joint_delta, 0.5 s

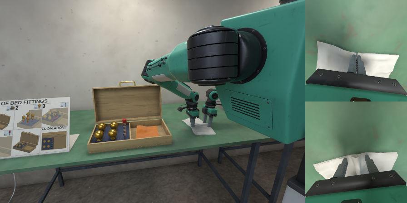R joints 82 41 -118 101 76 -53 -11, 533 -201 19, 3 9 -100, -98 22 -1, 52. L joints 81 -1 -119 73 92 -55 -28, 559 -101 15, -2 -10 -99, 97 -22 0, 3. Torso joints 720. Base. Camera -212 520 494, 88 -37 -30, -39 -92 -2

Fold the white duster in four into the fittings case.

R492495502483504505489500 L498500499498500500498497 B500500500
